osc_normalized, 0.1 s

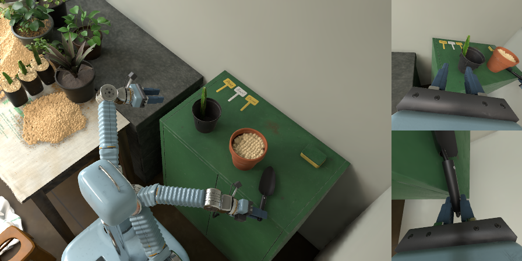R 426 -354 909, 56 -72 -41, 19 -37 91, 20. L 445 265 1085, 84 -39 -38, -37 -92 13, 40. Camera -187 -512 2332, 42 37 -83, 71 -71 4

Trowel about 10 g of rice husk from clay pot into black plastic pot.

[0.002, -0.001, 0.027, 0.000, 0.000, 0.000, 1.00, 0.000, 0.000, 0.000, 0.000, 0.000, 0.000, 0.15]
